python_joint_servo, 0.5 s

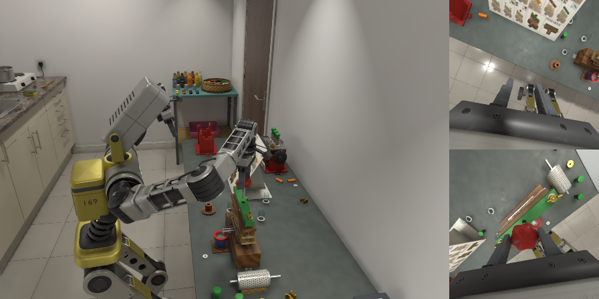R joints 123 36 -102 84 -64 100 -92, 466 -183 297, 0 0 -100, -64 -77 0, 55. L joints 128 71 -75 128 -62 112 -117, 295 270 335, 30 0 -95, 1 -100 0, 44. Torso joints 356. Base. Camera 54 -1115 911, 30 85 -43, 94 -33 2
right.servo_j([2.149, 0.626, -1.779, 1.471, -1.123, 1.754, -1.607])
right.gripper.move(0.055)
left.servo_j([2.231, 1.240, -1.316, 2.233, -1.089, 1.949, -2.034])
left.gripper.move(0.044)
torso.move(0.356)
base.move(0.000, 0.000, 0.000)

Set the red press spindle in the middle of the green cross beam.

right.servo_j([2.120, 0.644, -1.788, 1.511, -1.145, 1.718, -1.585])
right.gripper.move(0.050)
